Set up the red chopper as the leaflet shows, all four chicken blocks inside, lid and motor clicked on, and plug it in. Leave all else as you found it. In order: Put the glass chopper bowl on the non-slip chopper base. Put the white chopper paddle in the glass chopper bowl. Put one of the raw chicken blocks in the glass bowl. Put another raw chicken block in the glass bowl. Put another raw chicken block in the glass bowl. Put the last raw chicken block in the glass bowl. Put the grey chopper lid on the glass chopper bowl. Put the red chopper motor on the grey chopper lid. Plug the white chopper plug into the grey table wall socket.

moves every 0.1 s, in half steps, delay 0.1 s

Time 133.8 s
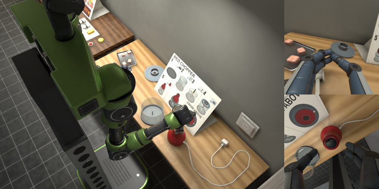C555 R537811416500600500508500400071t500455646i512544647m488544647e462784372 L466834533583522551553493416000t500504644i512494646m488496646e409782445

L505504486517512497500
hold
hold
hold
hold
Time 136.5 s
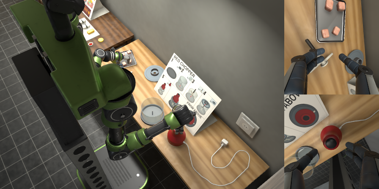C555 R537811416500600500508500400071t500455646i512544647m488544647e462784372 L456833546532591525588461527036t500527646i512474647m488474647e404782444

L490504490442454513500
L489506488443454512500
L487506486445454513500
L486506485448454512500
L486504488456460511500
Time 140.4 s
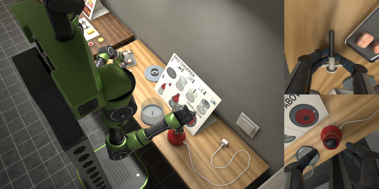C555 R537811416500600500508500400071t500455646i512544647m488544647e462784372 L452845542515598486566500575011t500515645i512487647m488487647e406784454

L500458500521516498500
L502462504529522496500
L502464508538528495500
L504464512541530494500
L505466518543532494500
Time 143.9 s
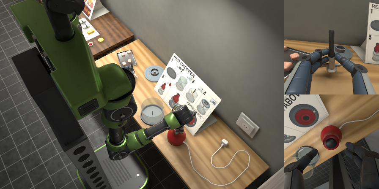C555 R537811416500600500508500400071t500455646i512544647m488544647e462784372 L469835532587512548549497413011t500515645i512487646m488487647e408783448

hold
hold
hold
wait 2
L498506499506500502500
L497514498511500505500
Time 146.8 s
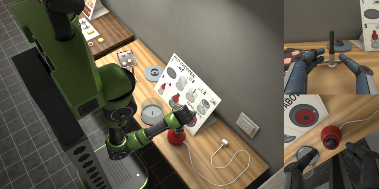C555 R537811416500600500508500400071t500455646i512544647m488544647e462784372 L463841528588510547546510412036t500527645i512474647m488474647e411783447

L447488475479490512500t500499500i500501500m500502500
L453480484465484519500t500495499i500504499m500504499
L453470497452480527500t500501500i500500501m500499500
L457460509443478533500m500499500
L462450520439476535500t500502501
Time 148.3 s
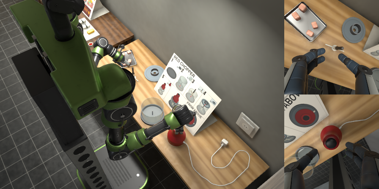C555 R537811416500600500508500400071t500455646i512544647m488544647e462784372 L463818533524596517584488447033t500526645i512476647m488476646e404784454

L568492496465478544500
L549498500473482535500
L527498499484488523500
hold
L504498498
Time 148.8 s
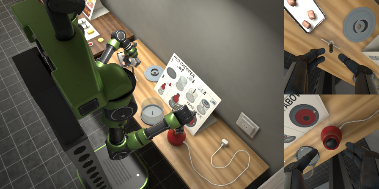C555 R537811416500600500508500400071t500455646i512544647m488544647e461784372 L472817532500600501591500458033t500526645i512476647m488476646e411784469

hold
hold
hold
hold
L498504499498494499500
L498508499498488499500
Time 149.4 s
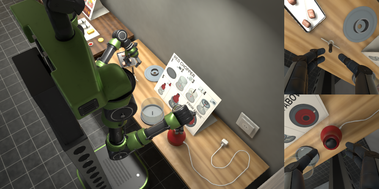C555 R537811416500600500508500400071t500455646i512544647m488544647e462784372 L472818532500600500591500459033t500526645i512476647m488476646e411784469

L498514499500478500500
L498518499501472498500
L498524499501474498500
L498532499501482498500
L498546499500490500500
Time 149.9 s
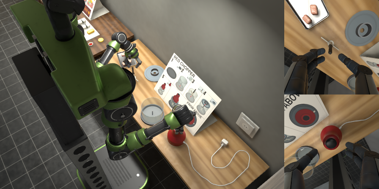C555 R537811416500600500508500400071t500455646i512544647m488544647e462784372 L472821532500600500596500473033t500526645i512476647m488476646e409785466

L498562499
L498572499
L498574499t500496500i500505499m500504500
L498566499t500495500i500506499
L497552498t500495500i500506500m500504500
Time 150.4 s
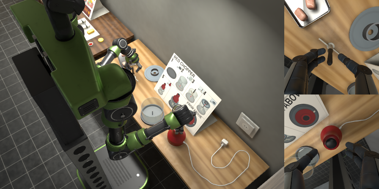C555 R537811416500600500508500400071t500455646i512544647m488544647e462784372 L472834532500600500597500475027t500523645i512479646m488478646e408784465

L497532498t500495500i500505500m500504500
Lt500495500i500505500m500504500
L498506499t500495500i500505500m500504500
Lt500495500i500505500m500504500
Lt500495500i500505500m500504500
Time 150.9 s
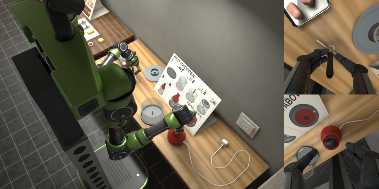C555 R537811416500600500508500400071t500455646i512544647m488544647e462784372 L472839532500600500597500475013t500515646i512486647m488484646e408784464

L499496497t500495500i500505500m500504500
L499480497t500501500i500500499m500505500
L503462492502502501500t500497499i500503499m500502500
L515436479502508501500t500490496i500507497m500505498
L528420456502512504500t500487495i500509497m500506497
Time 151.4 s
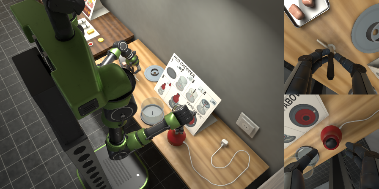C555 R537811416500600500508500400071t500455646i512544647m488544647e462784372 L473834531500600500596500474009t500513646i512488647m488487647e408784464

L541412431502514504500m500507497
L548416409502516504500i500510497m500508497
L551422394501516503500t500489495i500511496m500510496
L551430387501516503500t500487494i500512495m500511495
L550438382499514504500t500486494i500512495m500512495
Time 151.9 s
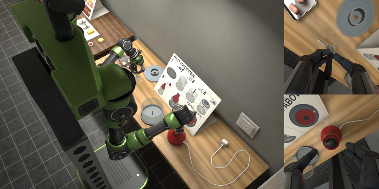C555 R537811416500600500508500400071t500455646i512544647m488544647e462784372 L482819515497600502593503464007t500512645i512489647m488487646e406784463

L549444376499514504500
L547450372501514503500
L544456370501514503500
L542462366501514503500
L540470365501516503500
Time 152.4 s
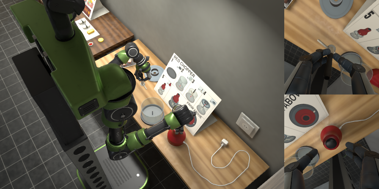C555 R537811416500600500508500400071t500455646i512544647m488544647e462784372 L491809491494600504589507455007t500512645i512489646m488487646e405784464

L541478363501516503500
L543486364501516503500
L544498367499514504500
L543508374499514504500
L540514394
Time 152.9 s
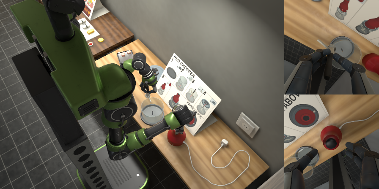C555 R537811416500600500508500400071t500455646i512544647m488544647e462784372 L500807465492600506584510447007t500512645i512489646m488487646e411784466

L531516420499508502500
L520510450
L508506474
hold
hold
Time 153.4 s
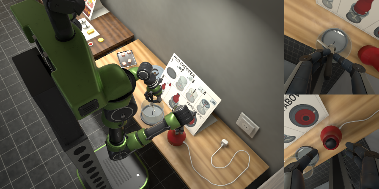C555 R537811416500600500508500400071t500455646i512544647m488544647e462784372 L504809455491599506582511444007t500512645i512489646m488487646e415784466

hold
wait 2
L499518502498500499500
L501542503494500498500
L502570504488500499500
L502586504487500498500
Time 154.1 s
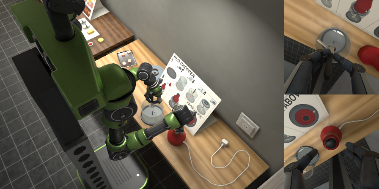C555 R537811416500600500508500400071t500455646i512544647m488544647e462784372 L505813455492600504582509444007t500512645i512489646m488487646e413784466

L501582503488500499500
L499568502
L498554499
L498548499
L498544499
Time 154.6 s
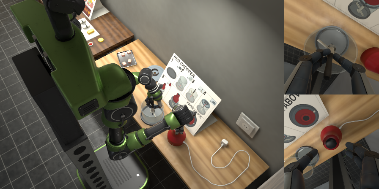C555 R537811416500600500508500400071t500455646i512544647m488544647e462784372 L505827455492600498582506443007t500512645i512489646m488487646e410785466

L497544501
L498542499
L497538501
L498528499
hold
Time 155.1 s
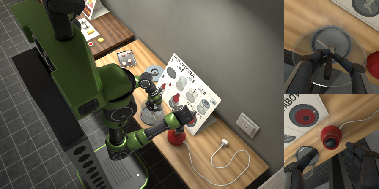C555 R537811416500600500508500400071t500455646i512544647m488544647e462784372 L505835455492600498582506443007t500512645i512489646m488487646e409785466

hold
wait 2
L497498501t500493498i500506498m500506498
Lt500499500i500501500m500501500
L498496499t500501500i500498500m500498500
L498494499t500502500i500497500m500497500
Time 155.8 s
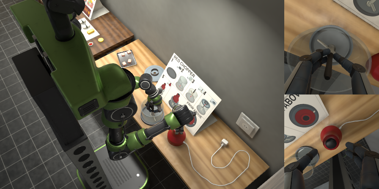C555 R537811416500600500508500400071t500455646i512544647m488544647e462784372 L505836455492600498582505443009t500513646i512488647m488485647e409785466

L498480499t500504499i500496499m500496499
L498458499t500506500i500494500m500496500
L498430499
L497406501i500497500m500499500
L497404505498498499500
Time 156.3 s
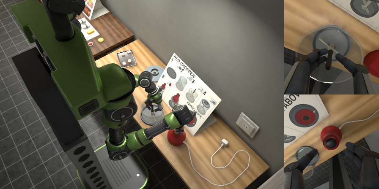C555 R537811416500600500508500400071t500455646i512544647m488544647e462784372 L505828455492600498582505443021t500519645i512481647m488481647e410785466

L494414513498496499500m500501500
L484440537497490498500
L472462565497486498500t500505500i500496500m500496500
L457484597495484497500t500511500i500490500m500490500
L450500618497484498500
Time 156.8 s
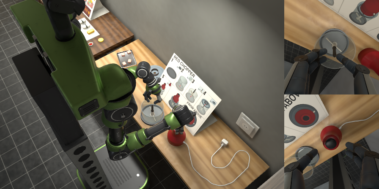C555 R537811416500600500508500400071t500455646i512544647m488544647e462784372 L502816463494600495586503448029t500524646i512477646m488478646e408785466

L445510632498486496500t500506500
L444518637499486497500
L443522638499488497500
L445526639501488498500
L445526639500488500500
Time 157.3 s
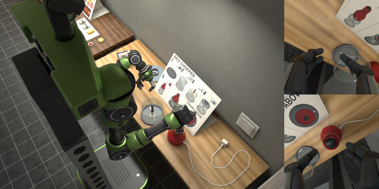C555 R537811416500600500508500400071t500455646i512544647m488544647e462784372 L492819489497600493590500456041t500530646i512471647m488472647e403784463

L446528638500488500500
L444526637503490499500
L444528637503490499500
L443526638503490499500
L445526639503490499500
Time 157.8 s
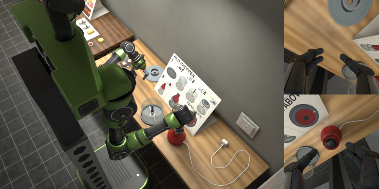C555 R537811416500600500508500400071t500455646i512544647m488544647e462784372 L481825516498600492593499463041t500530646i512471647m488472647e408784465

L445526639503488499500
L445526639504488501500
L445524639504488501500
L443522638504488501500
L443522638504488501500
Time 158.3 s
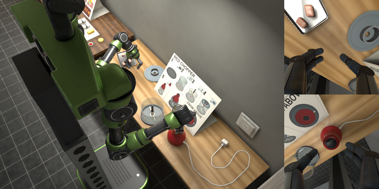C555 R537811416500600500508500400071t500455646i512544647m488544647e462784372 L471830543499600493596499471041t500530646i512471647m488472647e414784476

L443520638504488501500
L443520638507486500500
L441518637507486500500
L441518634507484500500
L441516627507486500500
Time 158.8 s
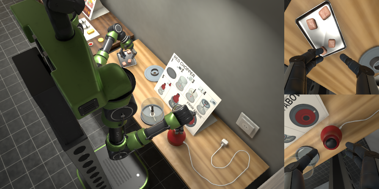C555 R537811416500600500508500400071t500455646i512544647m488544647e461784372 L460834570500600496598499479041t500530646i512471647m488472647e417780493

L450514607507486500500
L460512582507490500500
L475506551
hold
hold
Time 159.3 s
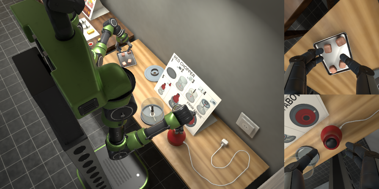C555 R537811416500600500508500400071t500455646i512544647m488544647e461784372 L453836586500600500599500486041t500530646i512471647m488472647e417776504

hold
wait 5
L501498496
hold
hold
hold
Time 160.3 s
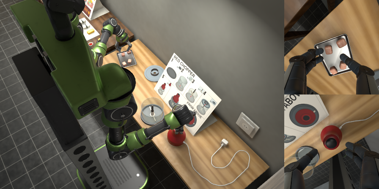C555 R537811416500600500508500400071t500455646i512544647m488544647e461784372 L453836586500600500599500486041t500530646i512471647m488472647e417776504

hold
L496504495508498498500
L493510493516498499500
L488520489527498497500
L485524487532498496500
L487530486529498496500
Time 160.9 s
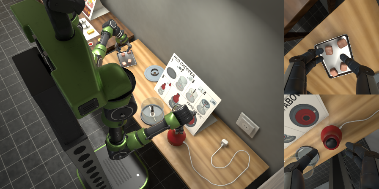C555 R537811416500600500508500400071t500455646i512544647m488544647e461784372 L452839585501600508599500487041t500530646i512471647m488472647e416779497

L492532490522498496500t500496500i500504500m500504500
L496536495t500495500i500505500m500505500
L499538497t500495500i500505500m500505500
L498528499t500495500i500505500m500505500
L499516497t500495500i500505500m500505500
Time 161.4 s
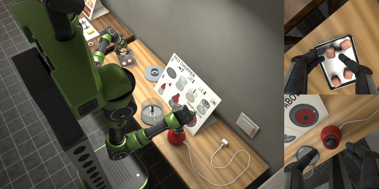C555 R537811416500600500508500400071t500455646i512544647m488544647e462784372 L451845584503598520599500488032t500525646i512476646m488476646e414781491

L498504499502500501500t500495500i500505500m500505500
L499498497t500495500i500505500m500505500
L499480497t500500499i500499500m500505500
L501462496t500501500i500499500m500505500
L504448483501504498500t500496499i500504499m500501499
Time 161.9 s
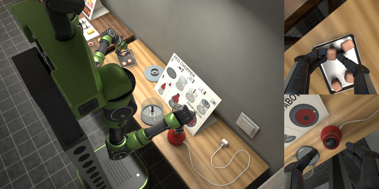C555 R537811416500600500508500400071t500455646i512544647m488544647e461784372 L451846584502598521599500488023t500521646i512479647m488482647e414781491

L513446463503508499500t500490497i500507498m500503498
L526450431504512498500t500487495i500509497m500506497
L539456398504514498500t500488496i500509497m500508497
L548462375504514498500t500490497
L553468364504514498500
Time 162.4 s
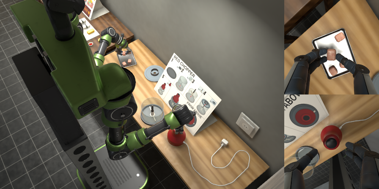C555 R537811416500600500508500400071t500455646i512544647m488544647e461784372 L455836574505597522598500482019t500518644i512480646m488482646e413784479

L555472361504512498500
L557476362504512498500
L557476362504512498500
L557476362504512498500
L558474360501510498500
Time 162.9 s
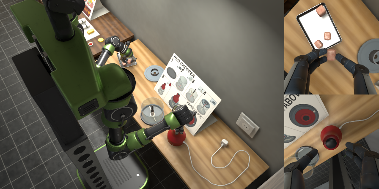C555 R537811416500600500508500400071t500455646i512544647m488544647e462784372 L466831548507597525596500474019t500518645i512480646m488482646e406784460

L558474360501510498500
L560472361501510498500
L559472363502512497500
L559470363502512497500
L559468363502512497500
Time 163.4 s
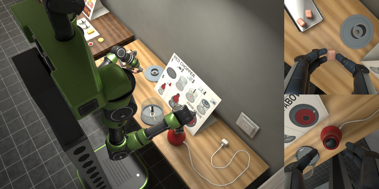C555 R537811416500600500508500400071t500455646i512544647m488544647e462784372 L478826521509596526594500467019t500518645i512480646m488482646e394782452

L560468364502512497500
L562468365502512497500
L562468365502512497500
L562468365502512497500
L563470364502512497500
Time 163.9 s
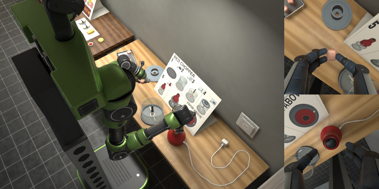C555 R537811416500600500508500400071t500455646i512544647m488544647e462784372 L490820495512595528591500460019t500518645i512480646m488482646e387782459

L563476364504512498500
L563484364504514498500
L560492369504514498500
L550502389501512498500
L536508413501510498500
